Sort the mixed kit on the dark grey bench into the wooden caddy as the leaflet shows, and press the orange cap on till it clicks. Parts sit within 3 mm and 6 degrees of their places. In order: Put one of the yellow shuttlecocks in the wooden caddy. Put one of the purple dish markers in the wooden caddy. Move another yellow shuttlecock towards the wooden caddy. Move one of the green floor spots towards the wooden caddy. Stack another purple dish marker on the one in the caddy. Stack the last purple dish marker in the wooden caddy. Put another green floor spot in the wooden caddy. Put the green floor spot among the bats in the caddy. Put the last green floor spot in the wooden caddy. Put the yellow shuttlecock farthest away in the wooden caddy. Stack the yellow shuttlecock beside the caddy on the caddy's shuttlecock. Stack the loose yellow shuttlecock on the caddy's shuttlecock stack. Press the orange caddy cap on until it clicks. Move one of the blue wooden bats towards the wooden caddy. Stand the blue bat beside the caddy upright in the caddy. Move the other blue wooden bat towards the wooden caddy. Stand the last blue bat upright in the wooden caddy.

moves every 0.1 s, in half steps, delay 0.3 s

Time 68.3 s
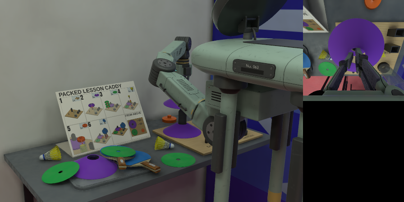C515 R539609684500600499581500558010e511568600

R498558499502498501500
R498546499
R500534500
R500518500
hold
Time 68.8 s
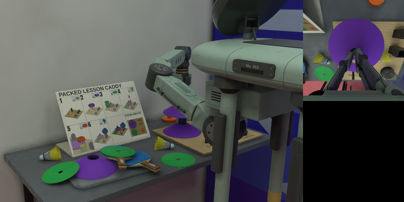C515 R538622684499600500581500559010e507573600

hold
R500500500500500500494
R500500500500500500494
R500500500500500500494
R500500500500500500494
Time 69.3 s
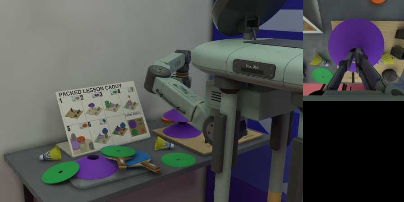C515 R539625684499600500581500559010e507574600

hold
hold
R493500496500500500540
R487500491500500500540
R483498486500500500540
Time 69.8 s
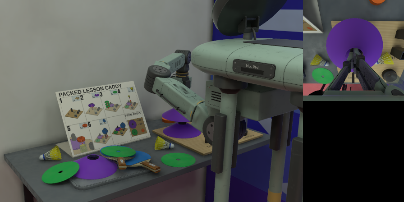C515 R539625684499600500581500559000e507574600

R484498487498500499540
R489500491498500499540
R495500497500500500535
R500500500
hold
